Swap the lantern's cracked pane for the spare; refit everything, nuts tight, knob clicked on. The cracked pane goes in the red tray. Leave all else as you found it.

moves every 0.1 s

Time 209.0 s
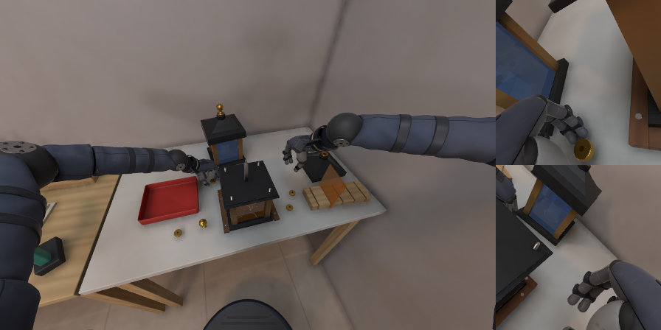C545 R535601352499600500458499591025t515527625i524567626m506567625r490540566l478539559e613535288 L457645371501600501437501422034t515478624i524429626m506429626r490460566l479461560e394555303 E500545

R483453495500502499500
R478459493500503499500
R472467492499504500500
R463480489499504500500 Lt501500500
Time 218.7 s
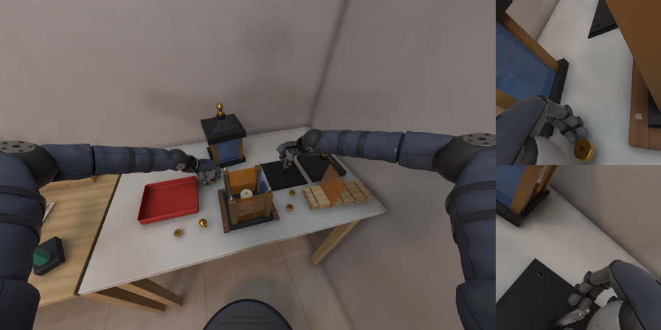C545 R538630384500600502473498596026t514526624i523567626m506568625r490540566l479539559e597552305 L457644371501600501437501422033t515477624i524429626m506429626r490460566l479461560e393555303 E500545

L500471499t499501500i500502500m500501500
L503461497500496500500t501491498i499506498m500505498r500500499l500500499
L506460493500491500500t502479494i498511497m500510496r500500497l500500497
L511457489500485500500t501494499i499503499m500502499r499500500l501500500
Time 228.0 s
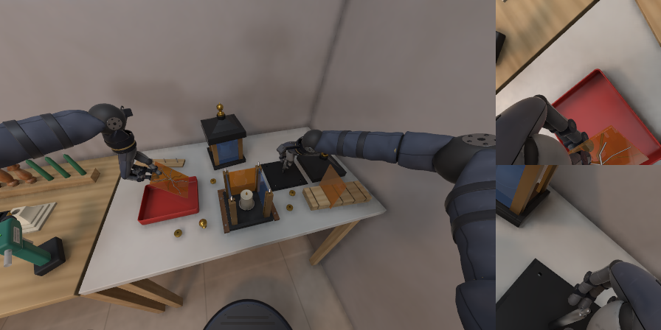C545 R538630384500600502473498596026t514526624i523567626m506568625r490540566l479539559e597552305 L418608347557581513579441519000t515460624i524449626m506449625r490458556l478458551e370543277 E500545

hold
L496512498501499494500
L493525496502498489500
L490531495503498486500i490528484m497524483r500499500
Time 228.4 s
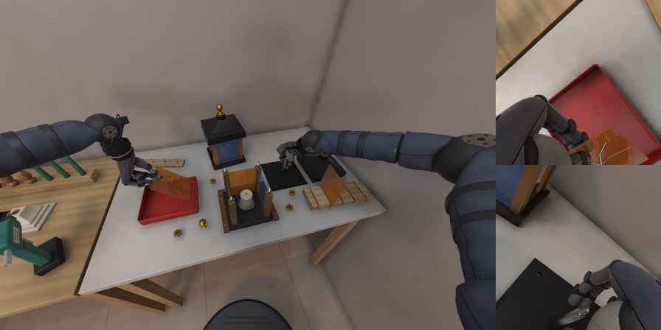C545 R538630384500600502473498596026t514526624i523567626m506568625r490540566l479539559e597552305 L417615347565574515572433519000t515460624i524450626m506449625r490458556l478458551e368546274 E500545

L490530496503499486500
L491530496503499486500
L492529496503498487500
L492525496503498489500
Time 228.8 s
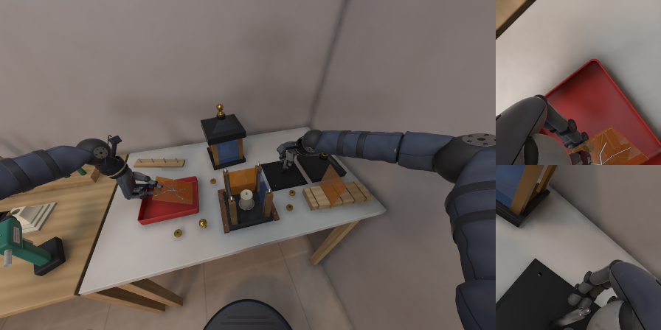C545 R538630384500600502473498596026t514526624i523567626m506568625r490540566l479539559e597552305 L413627345578559520557420518000t515460624i525450626m506449625r490457556l478458551e365553268 E500545

L493522497503499491500
L495519498503500492500
L496517498502500494500t506462478i492521489m498519488
L497511498500501502500t502486495i497508497m499507497e501499503
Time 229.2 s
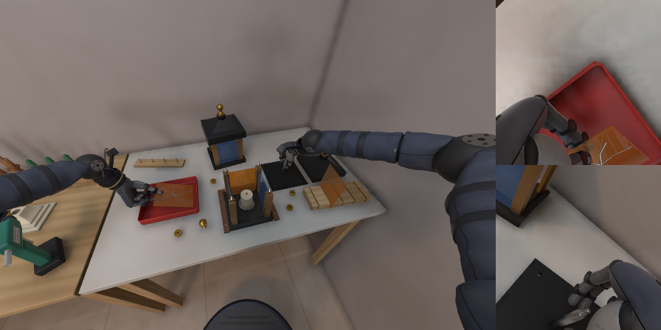C545 R538630384500600502473498596026t514526624i523567626m506568625r490540566l479539559e597552305 L411634344583551522549414515000t515460624i525450626m506449625r490457556l478458551e364557265 E500545

L498505498498502512500t500501500i500499500m500499500e503493509
L501502499497502517500t500502500i500498500m500498500e504492513
L502503500496500518500t500503499i500497500m500497499
L503503500496500518500t500503500i500497500m500496500
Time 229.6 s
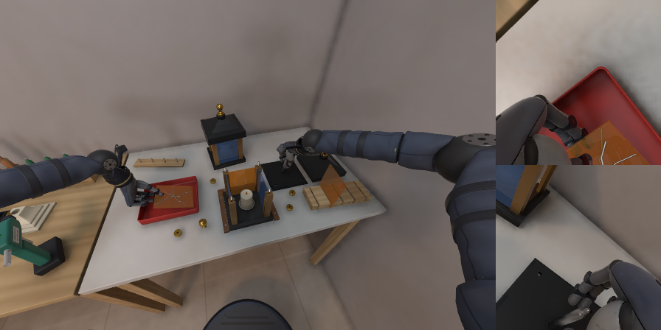C545 R538630384500600502473498596026t514526624i523567626m506568625r490540566l479539559e597552305 L411636344569570518568428518003t515464624i525446626m506446625r490457556l478458551e365554270 E500545

L503504501496500518500t500504500i499492499m500495499r500501502l500501502
L503504501496500518500t500512500i499483498m500488500r500503504l500501503
L503504501495500518500t500512500i499484498m500487500r500502506l501502506
L503504500495500517500t500508501i499491500r500500504l501501503e518492527
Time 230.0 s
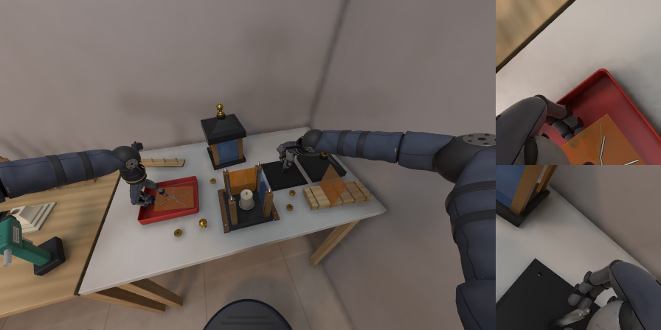C545 R538630384500600502473498596026t514526624i523567626m506568625r490540566l479539559e597552305 L411639344549586512584450522029t515475624i524430624m506432625r490460561l478460555e371552279 E500545

L502504500496500517500i500499501m500496500r500500503l500500502
L498501500497500516500r500500502l500500502
L495499498496500514500t500498500i500502500m500501500r500501504l500501504
L494493498497500512500i500502500r500500502l500500502e507498508
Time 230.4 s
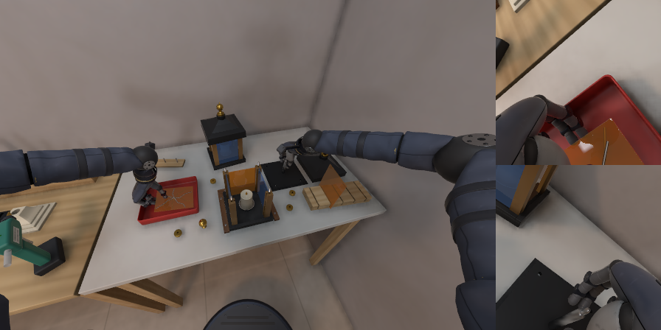C545 R538630384500600502473498596026t514526624i523567626m506568625r490540566l479539559e597552305 L409639343529596507593470524030t515475625i524431625m506431625r490460565l478461558e377550288 E500545

L494486499498500510500r500500502l500500501
L497478499498500508500l501500501
L500474500498500507500
L501483500498500505500
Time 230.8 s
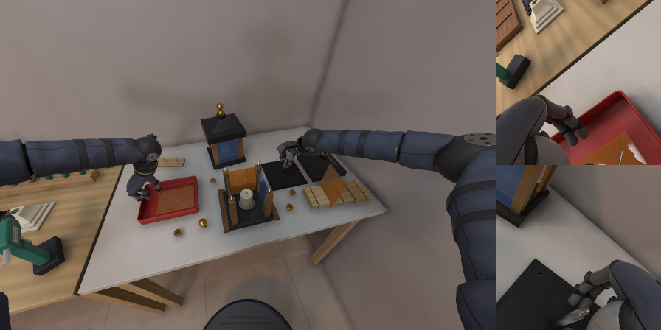C545 R538629384500600502473498596026t514526624i523567626m506568625r490540566l479539559e597552305 L408630343517598505595482524028t515475625i524432625m506431625r490460566l479461559e379546289 E500545

L501494500
hold
hold
hold
hold
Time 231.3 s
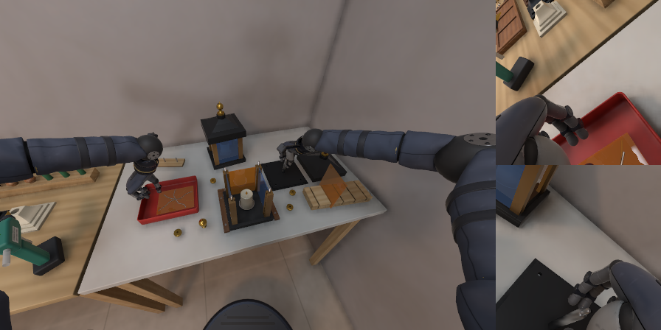C545 R538629384500600502473498596026t514526624i523567626m506568625r490540566l479539559e597552305 L408629343516599504595483524028t515475625i524432625m506431625r490460566l479461559e380545290 E500545

L500485499
L500472500500501500500t500504500i500496500m500496500
L503468500500509500500t500506500i500494500m500494500
L506471499500518501500e496485492
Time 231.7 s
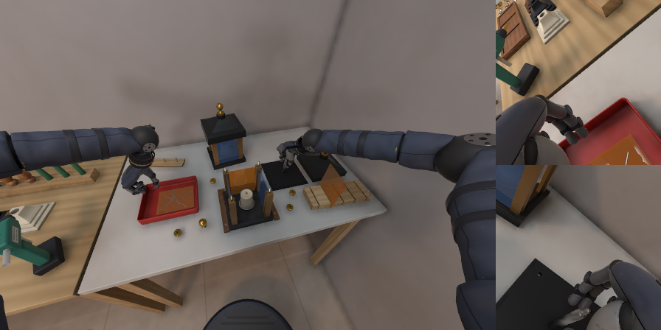C545 R538629384500600502473498596026t514526624i523567626m506568625r490540566l479539559e597552305 L408620343517599503597483519034t515478625i524429625m506428625r490460566l479461560e378542288 E500545

L508475499500528503500e495486491
L511478499500535503500e494488489
L512480498500539503500e492491486
L512480498501539503500e490492483
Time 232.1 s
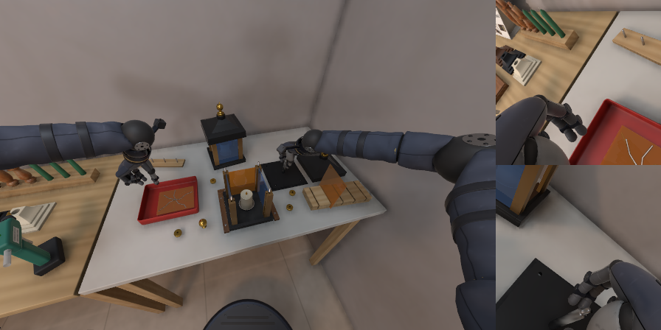C545 R538630384500600502473498596026t514526624i523567626m506568625r490540566l479539559e597552305 L412611342512599496595487472040t515480625i524426625m506425625r490460566l479461560e375537283 E500545

L512480498502539503500e488495481
L513480497502539503500e487497479
L513480497502539502500e486500477
L512480497502539502500e485504475
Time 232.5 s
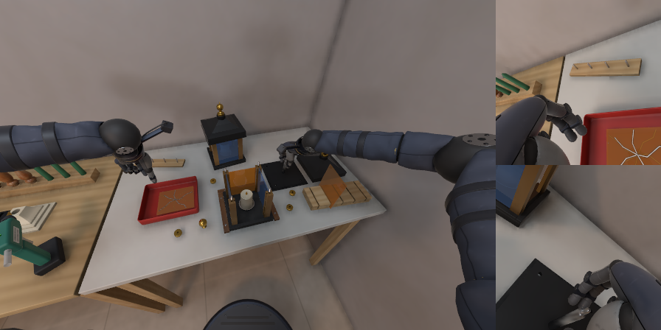C545 R538630384500600502473498596026t514526624i523567626m506568625r490540566l479539559e597552305 L418602341505600494565492424040t515480625i524426625m506425625r490460566l479461560e370536274 E500545

L511479498503540501500e486504473
L511479497503540501500
L512479497503539501500
L512481497503538500500
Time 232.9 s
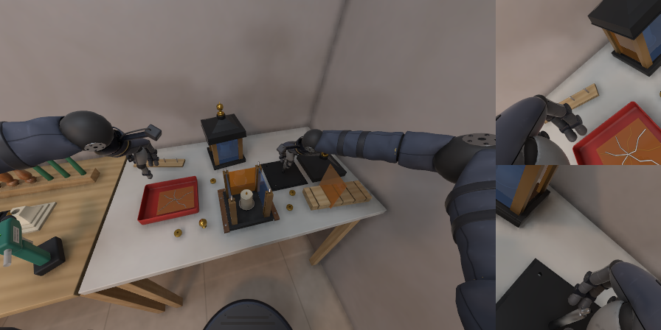C545 R538630384500600502473498596026t514526624i523567626m506568625r490540566l479539559e597552305 L423593340500600496512496401040t515481625i524426625m506425625r490460566l479461560e365538264 E500545

L510483498503533499500
L507487499503526499500
L503493499502515500500
L501498499500505500500
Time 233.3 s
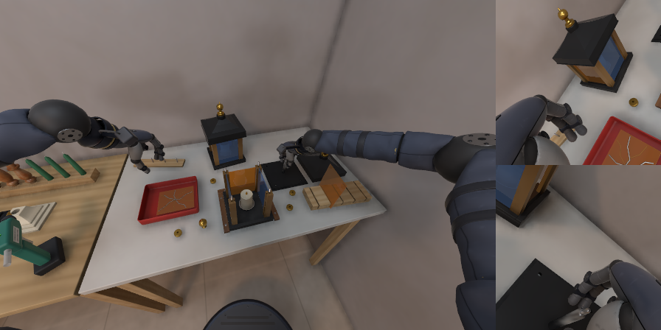C545 R538630384500600502473498596026t514526624i523567626m506568625r490540566l479539559e597552305 L426588340500600501475500403040t515481625i524426625m506425625r490460566l479461560e363541259 E500545

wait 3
L500500500
hold
L500501500
hold
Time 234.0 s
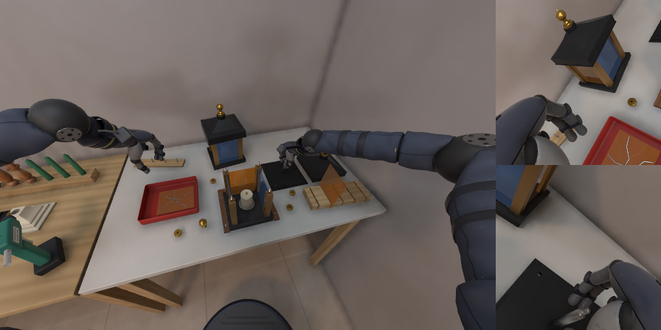C545 R538630384500600502473498596026t514526624i523567626m506568625r490540566l479539559e597552305 L426588340500600500474500403040t515481625i524426625m506425625r490460566l479461560e363541259 E500545

hold
hold
R500488500 L500485499
R500476500 L501474500t500499500i500501500m500502500e502490500
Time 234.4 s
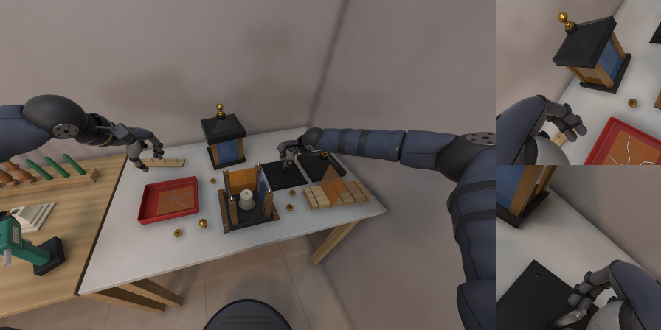C545 R539627384500600502473498596026t514526624i523567626m506568625r490540566l479539559e597552304 L426584340500600500474500403040t515480625i524426625m506425625r490460566l479461560e363540258 E500545

R500469499e503482497 L505482505500502500500
R500471499 L511501510500504500500
R500482501 L517524517500507500500
L521540522500508500500
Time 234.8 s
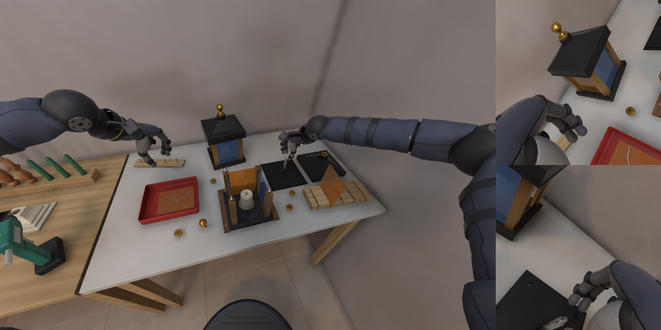C545 R538617384500600502473498596026t514526624i523567626m506568625r490540566l479539559e598546304 L431588345500600500467500406037t515480625i524427625m506427625r490460566l479461560e365537264 E500545

L524547524500509500500
L525548524500509500500
R500500499 L525547523501509500500e519506535
L524547522501509499500e522507535
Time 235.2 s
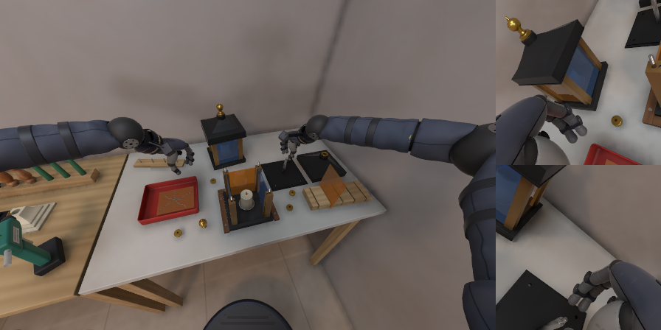C545 R538617384500600502473498596026t514526624i523567626m506568625r490540566l479539559e598546303 L441608355499600499455499411037t515480625i524427625m506427625r490460566l479461560e372539279 E500545

L524547523501510499500e523514535
L524548524501510500500e525519535
L525548523501509500500e528522534
L524546522501509500500e529524531
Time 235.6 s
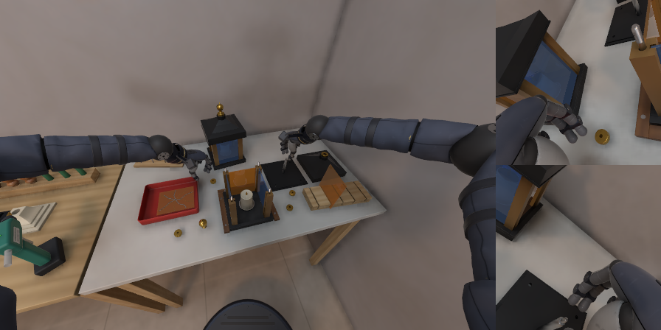C545 R538618384500600502473498596026t514526624i523567626m506568625r490540566l479539559e598546303 L452628365499600499443499418037t515480625i524427625m506427625r490460566l479461560e383546294 E500545

L520539519501508499500e525523524
L515529516501506499500e521518518
L508517509
L503505503
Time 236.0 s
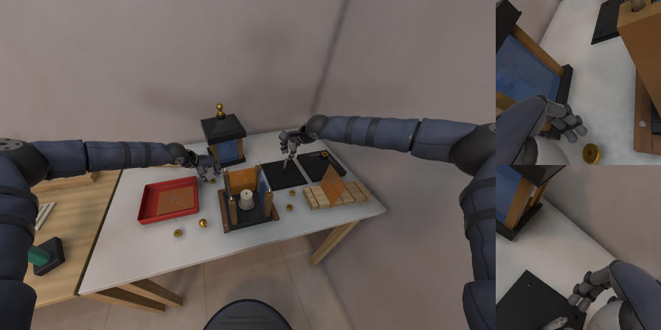C545 R538617384500600502473498596026t514526624i523567626m506568625r490540566l479539559e598546303 L457639370500600499437500422037t515480625i524427625m506427625r490460566l479461560e392553302 E500545

hold
hold
hold
hold
R508492492500490500500t501499500i500501500m500501500 L501511502
